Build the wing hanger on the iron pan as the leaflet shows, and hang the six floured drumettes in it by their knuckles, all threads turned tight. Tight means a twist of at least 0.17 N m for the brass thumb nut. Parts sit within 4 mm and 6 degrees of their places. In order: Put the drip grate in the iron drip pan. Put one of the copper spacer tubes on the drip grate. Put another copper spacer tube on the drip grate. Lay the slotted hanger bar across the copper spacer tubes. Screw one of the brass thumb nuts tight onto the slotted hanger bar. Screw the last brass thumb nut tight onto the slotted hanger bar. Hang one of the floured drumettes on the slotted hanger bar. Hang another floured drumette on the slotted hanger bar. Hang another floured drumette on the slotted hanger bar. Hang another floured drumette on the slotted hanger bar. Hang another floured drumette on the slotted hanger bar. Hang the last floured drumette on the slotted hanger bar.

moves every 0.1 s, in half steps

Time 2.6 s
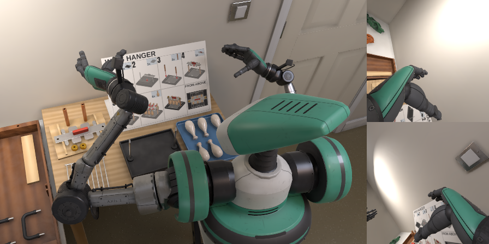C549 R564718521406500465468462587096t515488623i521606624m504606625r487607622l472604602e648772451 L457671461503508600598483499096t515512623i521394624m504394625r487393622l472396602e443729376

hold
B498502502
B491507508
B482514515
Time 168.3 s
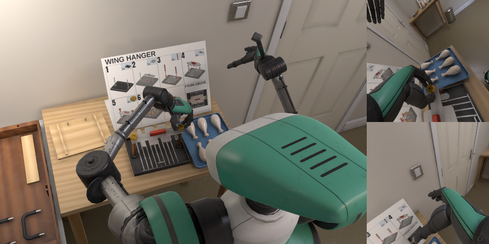C549 R569705510440564549563500577096t515488623i521606624m504606625r487607622l472604602e622735421 L519759471499600500419499441024t517473624i524434625m506434625r490457556l478458551e461709387

L502498496501398498500e464506469
L501498498501398498500t500501500r500501502l500501501
L500500500501396498500t499501500i500499500m500499500
L500500500501392498500r500503503l501503503
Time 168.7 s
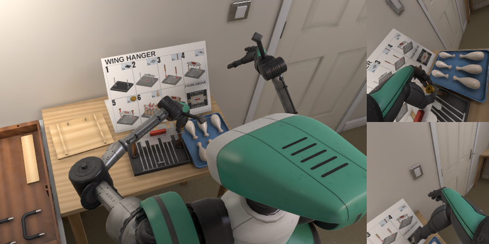C549 R569705510440564549563500577096t515488623i521606624m504606625r487607622l472604602e622735421 L519759471500600500476500403025t517473624i524434625m506434625r490458558l478459552e457710383

L500500500500386500500i500499500r500503504l501501505
L500498500500382500500t499501500i500499500m500499501r500501506
L501498498499380502500l500500503e582512546
L502500496499378502500t499495500i500504500m501504500r500499505l500501504
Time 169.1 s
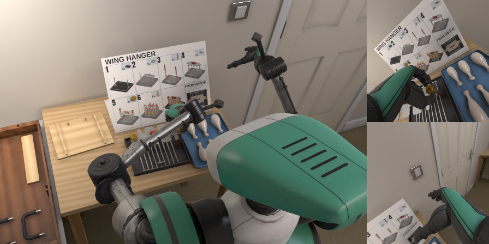C549 R569705510441564549563500577096t515488623i521606624m504606625r487607622l472604602e622735421 L519759471501600500553500415026t516474624i524433625m506433625r490460564l479461557e468714389

L502500496499378502500
L502502496497404501500m500505500
L500500496497448501500t500498499i500499500m499500500
L499500497497510501500t501493498i499502499m500502499r500500498l500499499e490492501
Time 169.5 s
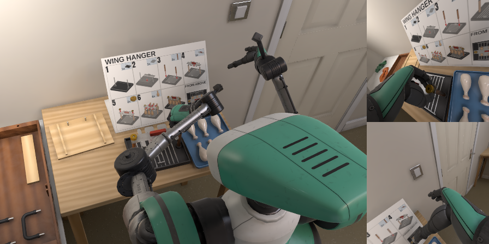C549 R569705510440564549563500577096t515488623i521606624m504606625r487607622l472604602e622735421 L519759471501600500589499454020t514470624i524435625m506436625r490460566l479461560e484716395

L497500501499568502500t502488496i499505498m500504497r500500497l501500497
L496500503499606502500t502488496i499507498m500506497l501499497
L497500501499618502500r500500497e401490456
L497498501500620500500t500487497m500504499r500500497l501500497
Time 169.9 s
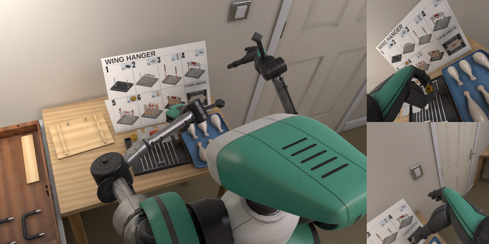C549 R569705510440564549563500577096t515488623i521606624m504606625r487607622l472604602e622735421 L519759471500600499538500408017t516469624i524437625m506438624r490460563l479460557e469714390

L498498504500622500500r500500497l500500498
L498498504500618500500t499488497r500500497l500500498
L500498504500610500500r500500497l500500498e460470481
L500498504501602498500
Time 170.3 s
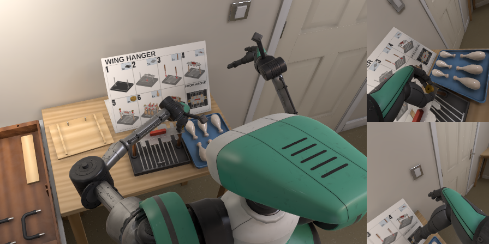C549 R569705510440564549563500577096t515488623i521606624m504606625r487607622l472604602e622735421 L519759471499600499462499408017t516469624i524437625m506438624r491460559l479460554e457710383

L500500504501600498500r500499498l500499498
L501500503501598498500
L503498504499600497500
L503500504498606499500t498488496r499499499l500499499
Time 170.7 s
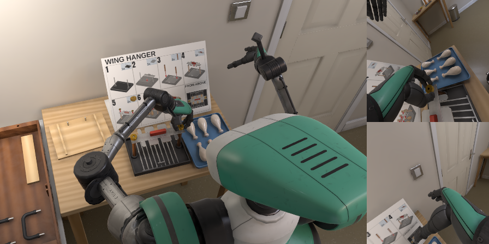C549 R569705510441564549563500577096t515488623i521606624m504606625r487607622l472604602e622735421 L519759471499600500412499452017t516469624i524437625m506438624r491459558l479459552e460709386

L505500503498606499500
L505500503501598498500
L506500501501590498500r500499499l500499499
L507498499499568497500
